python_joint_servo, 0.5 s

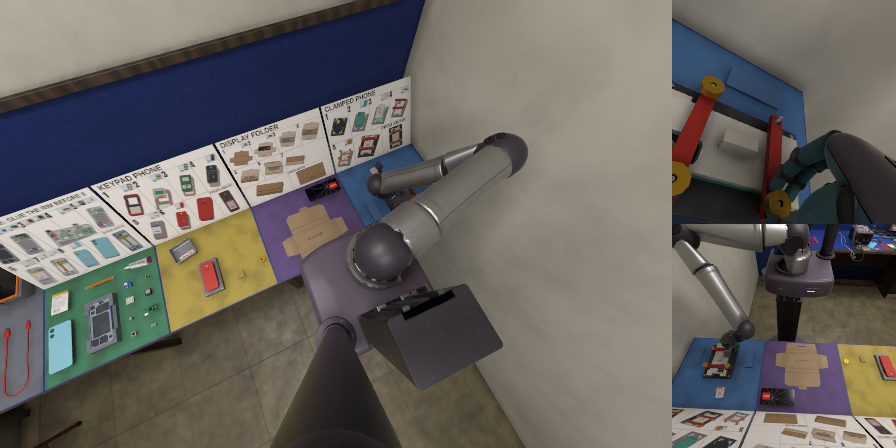R joints 75 86 40 115 51 -80 -18, 294 -280 57, -1 -3 -100, -27 -96 4, 17, tips 13 31 124, 23 63 126, 6 63 126, -10 42 56, -22 42 51. Torso joints 875. Base. Camera -7 129 932, 33 -14 -93, -39 -92 0
arm.servo_j([1.312, 1.497, 0.695, 2.012, 0.895, -1.399, -0.317])
arm.gripper.move(0.017)
arm.move_thumb(0.013, 0.031, 0.124)
arm.move_index(0.023, 0.063, 0.126)
arm.move_middle(0.006, 0.063, 0.126)
arm.move_ring(-0.010, 0.042, 0.056)
arm.move_little(-0.022, 0.042, 0.051)
torso.move(0.875)
base.move(0.000, 0.000, 0.000)

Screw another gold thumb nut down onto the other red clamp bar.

arm.servo_j([1.354, 1.674, 0.988, 1.586, 1.568, -1.666, 0.175])
arm.gripper.move(0.002)
arm.move_thumb(0.016, 0.045, 0.119)
arm.move_index(0.023, 0.054, 0.123)
arm.move_middle(0.006, 0.055, 0.123)
arm.move_little(-0.021, 0.041, 0.051)
